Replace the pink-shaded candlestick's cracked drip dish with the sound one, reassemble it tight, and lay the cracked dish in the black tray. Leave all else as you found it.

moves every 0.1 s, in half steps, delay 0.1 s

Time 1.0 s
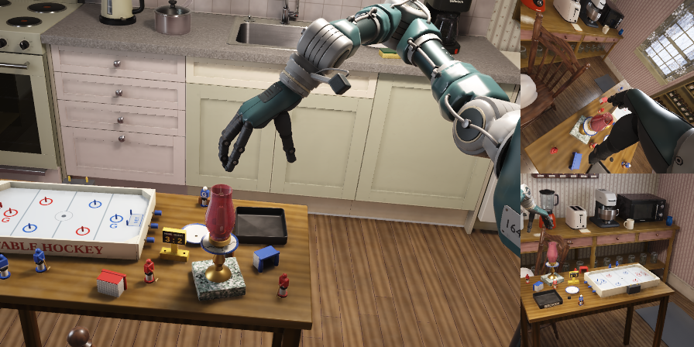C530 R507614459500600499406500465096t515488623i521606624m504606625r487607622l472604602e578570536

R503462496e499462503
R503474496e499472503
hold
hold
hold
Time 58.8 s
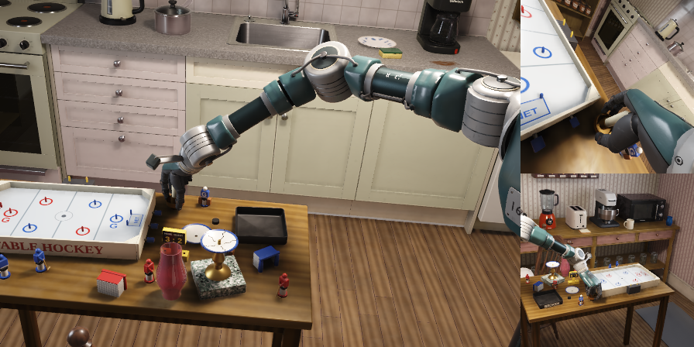C530 R460686532500600500450500586035t517519624i525569625m505569625r490543556l478542551e544593517

Rt502530491i497485496m501485494
Rt500511498i499495499m500495498
R504494498t500499500i500501500m500501500
R504492498t500499500
R502478499t500499500i500502500m500501500
R502458499t500499500i500502500m500502500
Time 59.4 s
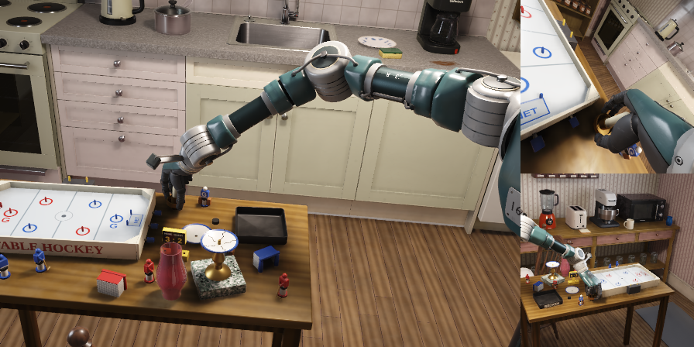C530 R460686532500600500450500586039t517517625i525571626m505571626r490543556l478542551e544593517

R504430498t500496500i500506500m500506500r500499501l500499501
R506408495t499493500i500510500m500510500r500499502
R514398475500496500500t499489500i499514500m501514500r500498506l501498505
R526404449500494500500t499486500i499516500m501516500r500499504l501499504
R540434420500492500500t499485500i499517500m501516500
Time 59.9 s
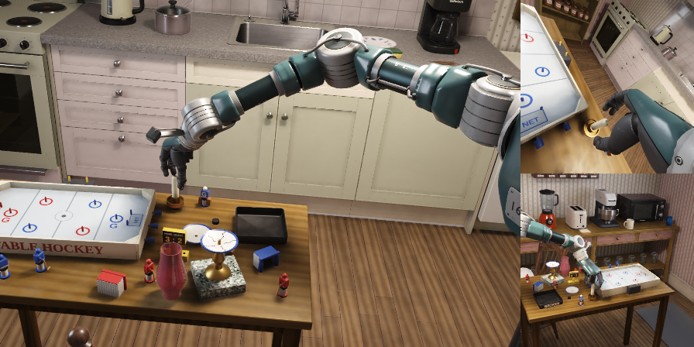C530 R461668530500600500449500586056t516510625i525581626m505581626r490542558l478540552e551587524

R550466399500490500500r500498503l501498503
R555488387499488498500r500498504
R556496383499486498500t500499500l500499503
R557500382499486498500
R558502384498488501500r500501501
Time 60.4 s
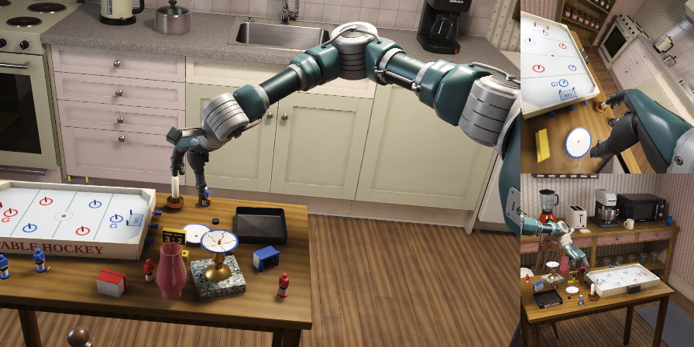C530 R473658505500600500441500580087t515495625i524598626m506597626r490539564l479538558e556585528

R556500385498488501500r500501501l500501501
R556500387499488498500
R551498396499488498500
R547500410499490498500
R536498433499492498500
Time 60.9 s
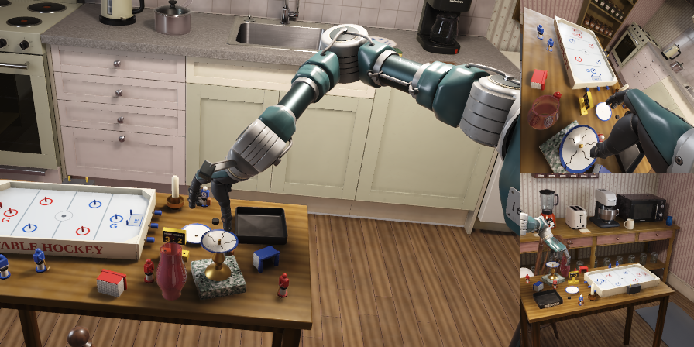C530 R488658474499600500431499573087t515496625i524598626m506597626r490540566l479539559e548585521

R522498455
R512498479
R505500493
R504500498500498500500
hold
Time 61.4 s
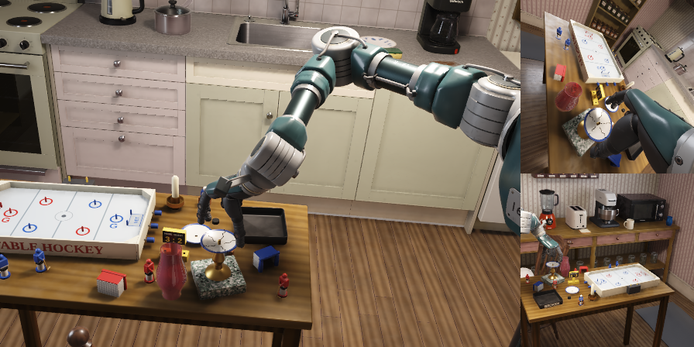C530 R492658466500600500429500571087t515496625i524598626m506597626r490540566l479539559e545586519

hold
R502498499
R502500499
R500510504
R499524507
R499530507
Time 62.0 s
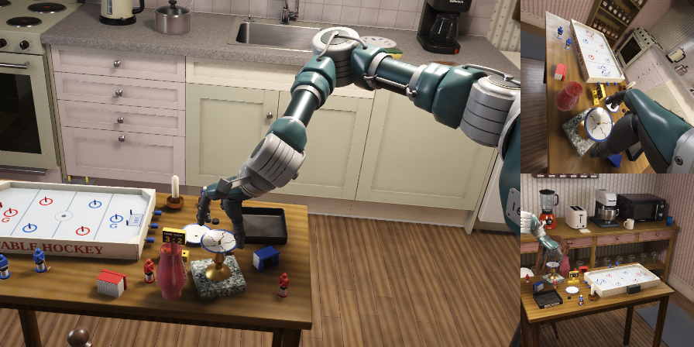C530 R492660466500600500429500570087t515496625i524598626m506597626r490540566l479539559e545586519

R501526502
R502516499e489484492
Re493480495
hold
hold
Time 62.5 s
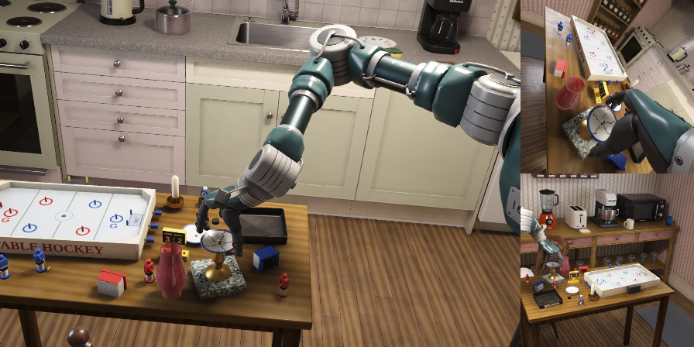C530 R491664467500600500429500570087t515496625i524598626m506597626r490540566l479539559e544585518

R502500499t500502500i500498500m500498500
R502502499t500504500i500496500m500496500
hold
Rt500504500i500497500m500496500
Rt500504500i500497500m500496500
Ri500497500m500496500
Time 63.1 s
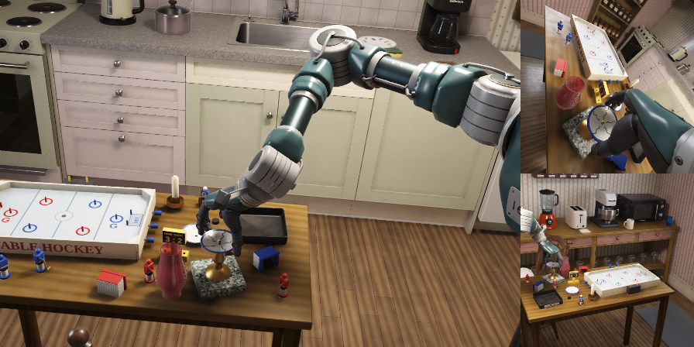C530 R491665467500600500429500570076t515501625i523593626m506592626r490540566l479539559e544585518

Rt500503500i500497500m500495500
Rt500503500i500497500m500495500
Rt500503500i500497500m500500499
Rt500498500i500501500
Rt500503500i500499500m500498499
Rt500508500i500497500m500495500r500501498l500500498
Rt500512500i500495500m500493500r500500497l501500497
hold
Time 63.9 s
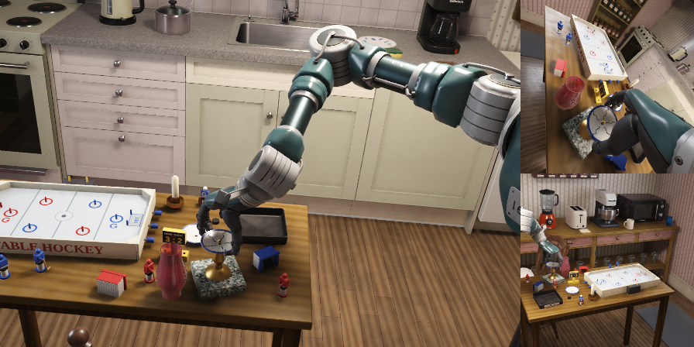C530 R491665467500600500429500570070t515504625i524590626m506589625r490541565l479539558e544585518

R504496498t500511500i499494500m500492499r500500497l501501497
R504484498t500511500r500500497
R504470503500504500500l500500498
R511456517500516500500r499500497l500500498
R519454538500532500500
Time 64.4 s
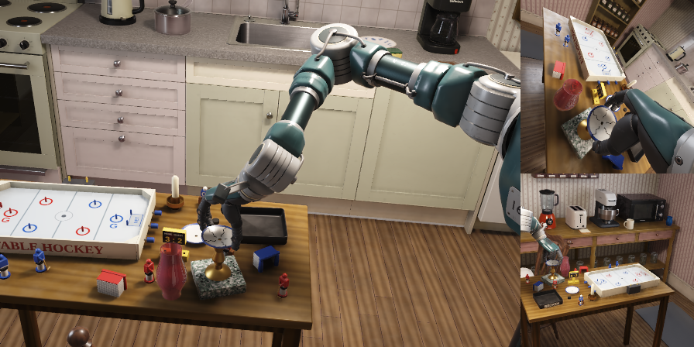C530 R492661467500600500431500572069t515505625i523589625m506588625r491540560l479540555e545584518

R529476562500552500500i500495500r500501497l500501498
R538504580500568500500
R542518589500576500500
R543520590500576500500t500512500r499501499l500501499
R543518590500576500500
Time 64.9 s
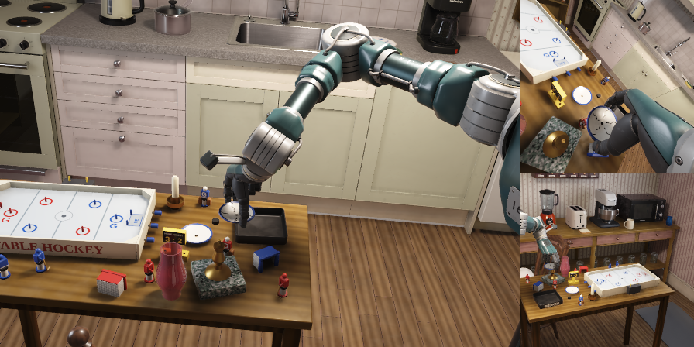C530 R500659486499600499478500598069t515505625i524589625m506588625r490541557l479541552e551585524

R542518593499576498500
R541518591499576498500r500501499l500501499
R541522587502574499500
R534536568502560499500
R524550548500542500500
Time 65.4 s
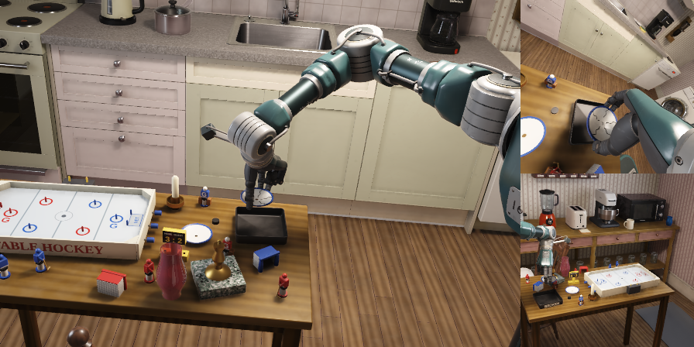C530 R511666511500600500548500588069t515505625i524589625m506588625r490542556l478542551e561587531

R513546527500522500500
R507534510500508500500
R504516500500502500500
R504504498
hold
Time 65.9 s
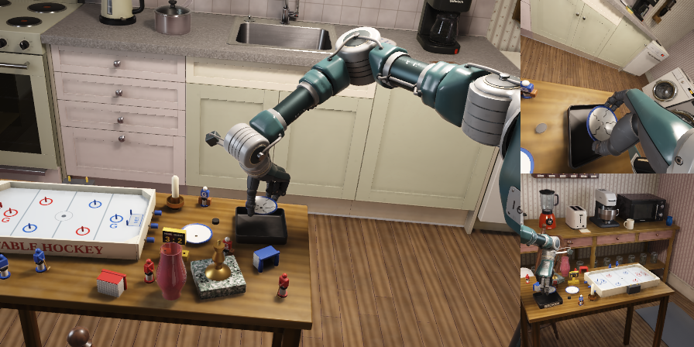C530 R513674515500600500558500582069t515505625i524589625m506588625r490542556l478542551e560588531

hold
R503508496500508500500
R504520494500516500500e481500489
R505536493500520500500e474502484
R505544493500520500500
R504540496500514500500
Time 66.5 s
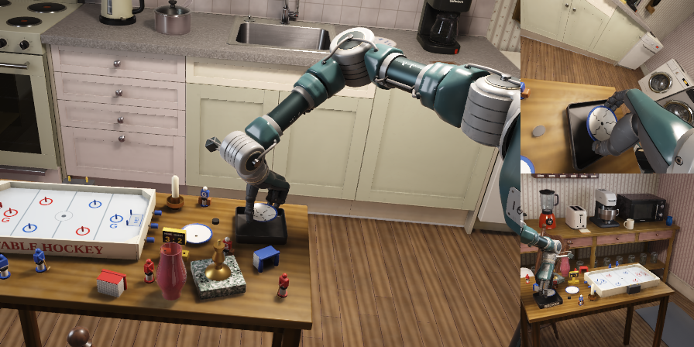C530 R513680514500600500566500575069t515505625i524589625m506588625r490542556l478542551e557588529

R504530498
R504516498
R504504498
hold
hold
R502500499
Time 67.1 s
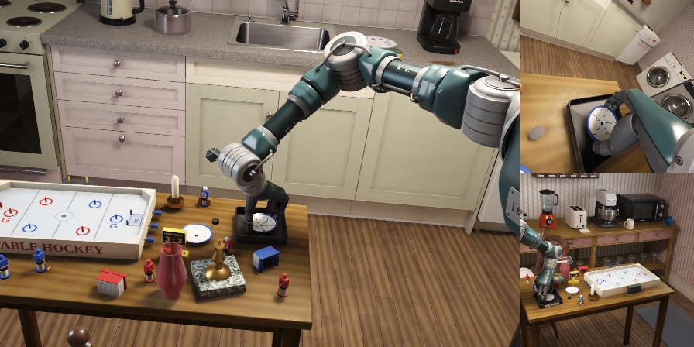C530 R514685513500600500569500572069t515505625i524589625m506588625r490542556l478542551e554590526

R502504499
R502508499
R502508499
R502508499
R502510499
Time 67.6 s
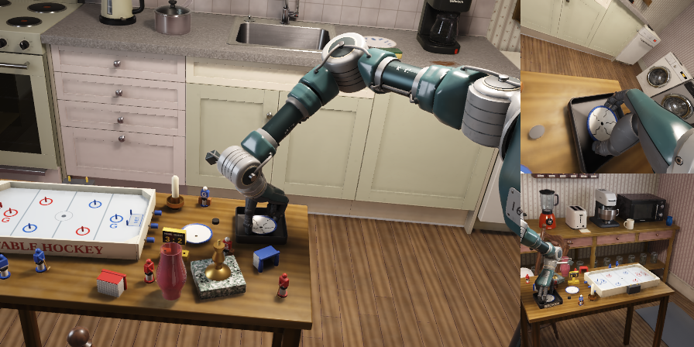C530 R514687513500600500569500572069t515505625i524589625m506588625r490542556l478542551e554591526

R504510498
R502496499
hold
hold
Rt501512500i499495501m501493500r500501500
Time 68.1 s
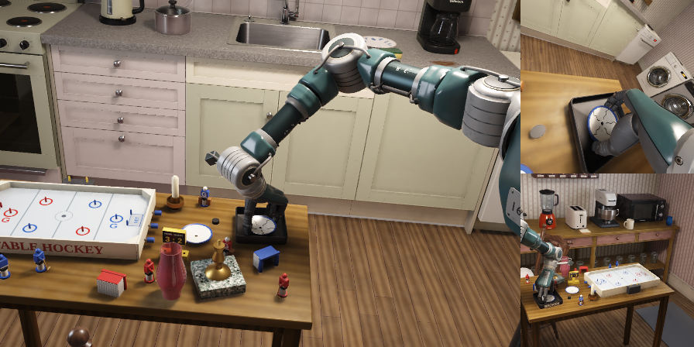C530 R513688513500600500569500572069t515504625i524589625m506588625r490542556l478542551e553591526

hold
hold
R504496498t500506500i499497500m500497500
Rt499500500i500500499m499500500r500499500
Rt500499500i500501500m499501500
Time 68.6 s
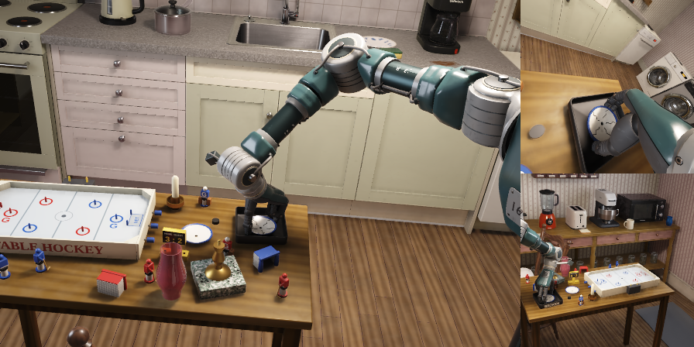C530 R514687513500600500569500572070t515504624i524589626m506588625r490543556l478542551e553591526

R502494499t500499500i500502500m500502500
R502480499t500498500i500503500m500502500
R500464500500498500500t500497500i500503500m500503500
R488452495500484500500t500497500i500504500m500505500r500499504l500498503
R473448491501464502500l501497505
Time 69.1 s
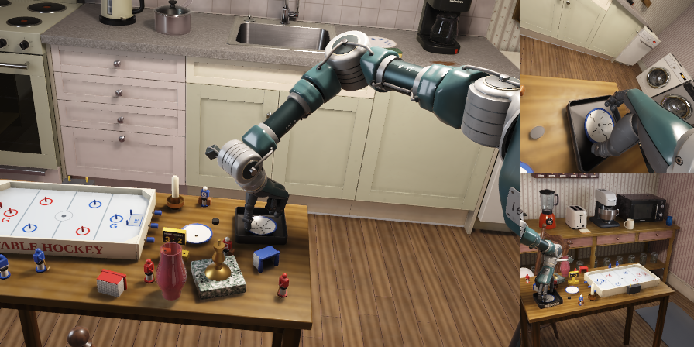C530 R513682513500600500568500573076t515501624i524593626m506591625r490542556l478542551e555590527

R454460485501442502500t500499500r500499507l500499503
R444478481500426500500m501501500r500499505l501498503
R436488479500418500500r500499505l501499503
R437488480503416501500r500500502
R437488480501414502500r500500502
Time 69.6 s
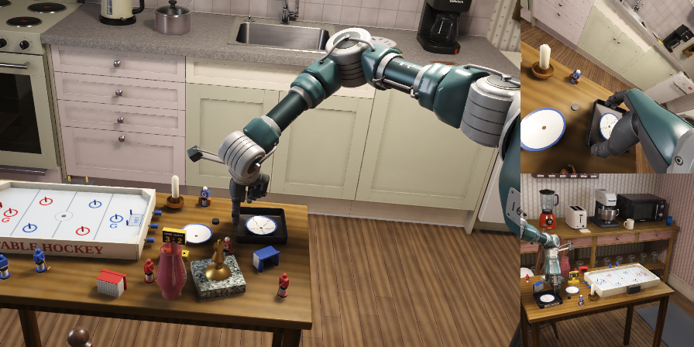C530 R499675509500600499515501599081t515499624i524595626m506595625r490540565l479539557e555588527

R438488479501414502500l500500502e508494507
R438488479501416502500e508490507
R438490479501418502500
R442498482501424502500
R453508486499436503500
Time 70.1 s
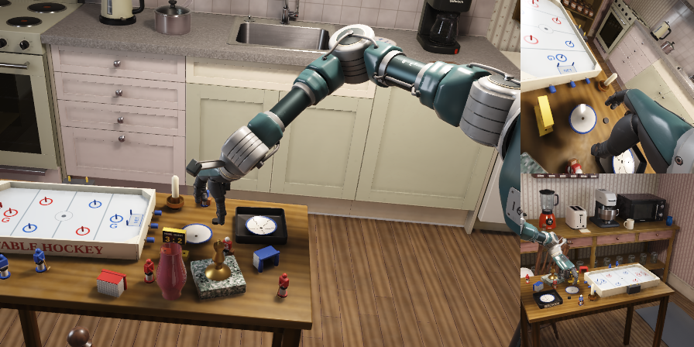C530 R482673504501600500443500582081t515499624i524595626m507595625r490540566l479539559e556587528

R470520490499458503500
R489528496498480501500
R499522498
hold
hold
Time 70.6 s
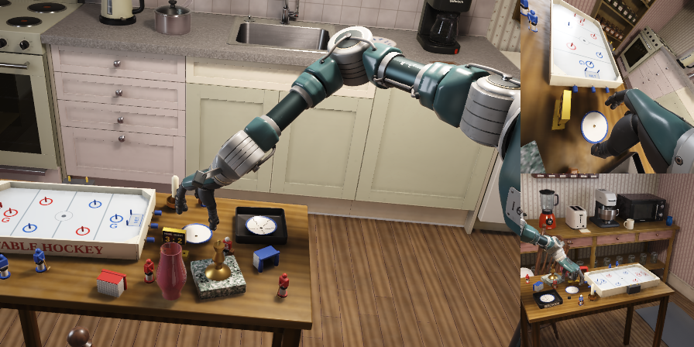C530 R476678503500600500423500564081t515499624i524595626m507595625r490540566l479539559e556588528

hold
R503510501t500497500i500503500m500503500
R503524501
R500538500
R500542500
R501538502
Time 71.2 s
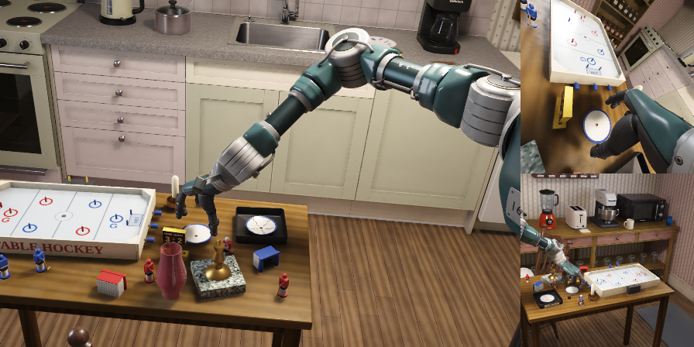C530 R476682503500600499423501564086t515496624i524598626m507597625r490540566l479539559e554589526

R502526499
R502512499
hold
hold
hold
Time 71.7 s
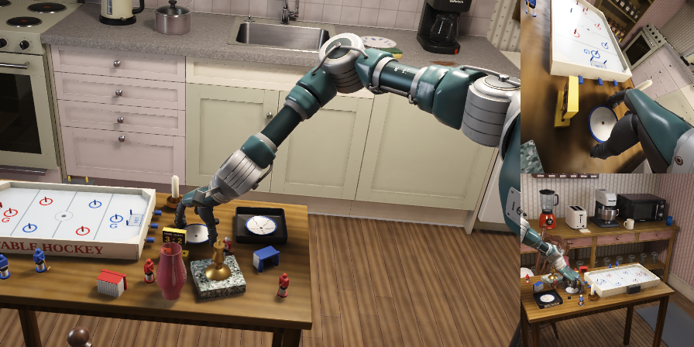C530 R476689503500600499423500564087t515496624i524598626m507598625r490540566l479539559e552591524

hold
R502500499t500503500i500498500m500497500
R502502499t500505500i500496500m500495500
Rt500505500
Rt500505500i500496500m500495500
Rt500505500i500496500m500495500
Rt500505500m500495500
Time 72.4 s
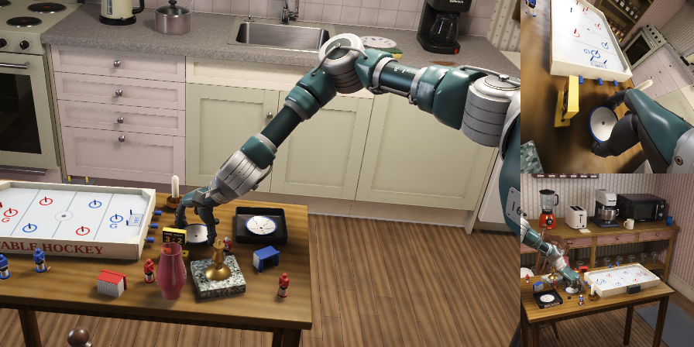C530 R476689503500600500423500564075t515502624i524593626m507592625r490540566l479539559e551591524

Rt500505500i500496500m500495500
Rt500499500i500496500m499500500
Rt500502500i500501500m500499500
Rt500507500i500499500m500497500r500500499l500501499
Rt500513500i499498500m500495500r500500497l501501498
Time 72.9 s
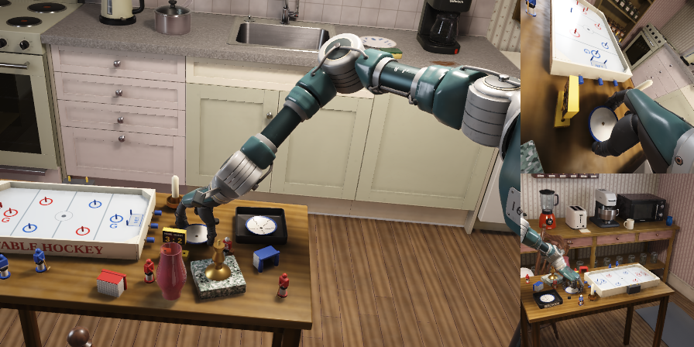C530 R476689503500600500423500564072t515504624i524590626m506590625r490540566l479539559e551591524

Rt500513500i499495500m500494499l501500497
Rt500512500i499494500m500492499r500500497l501500497
Rr500500497
R502496499t500512500i500493501r500500497l500500498
R502480499t501512499i500490500m500497500r500500497l500500498
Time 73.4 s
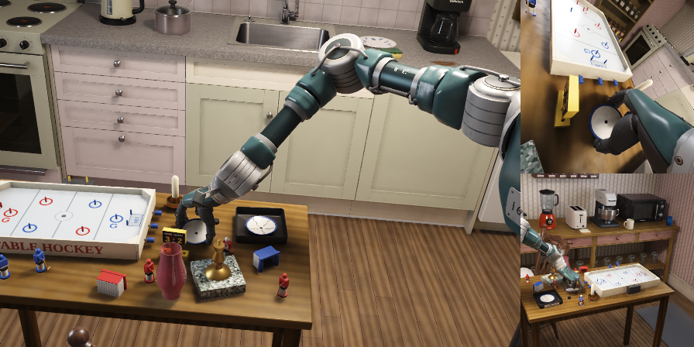C530 R476689503500600500423500564063t515509625i523590625m506584624r490540562l479539555e551591524

R502458499
R502430499m500497500r500501497l500501498
R504406498t501511499m500496500l500501498
R507388487
R513386471501502502500m500498500r499501498l500501499
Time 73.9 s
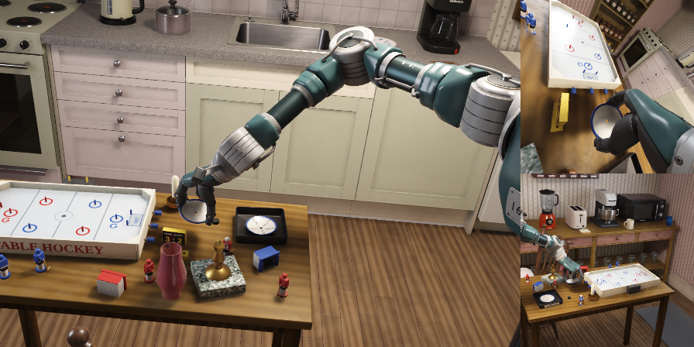C530 R476673503500600499423500564058t515511624i524586625m506581625r491541558l479540552e557588529

R526408440501504502500
R538438410500506500500
R546464390501508497500
R547482385501508497500t502512499i499493500r500502499l500501499
R547498392500506500500
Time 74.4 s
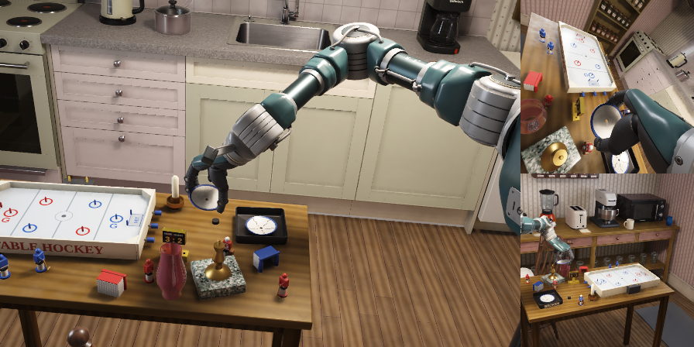C530 R485655483500600500427500568058t515511624i524586625m506581625r490542556l478541552e557585528

R540508411500506500500
R528520444
R513528473
R504522491
Re495476494
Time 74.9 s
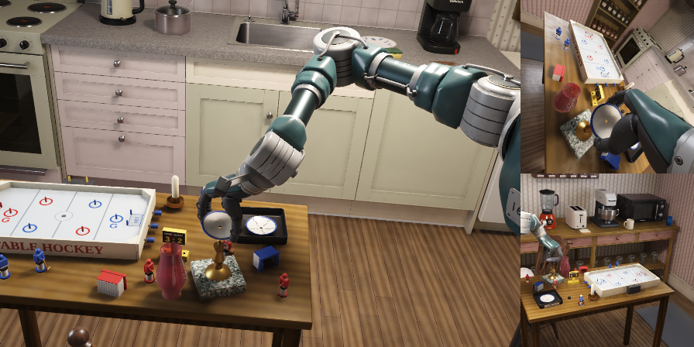C530 R491659467500600500429500570058t515511624i524586625m506581625r490543556l478542551e546586520

hold
hold
Re498474496
hold
hold
R504500500
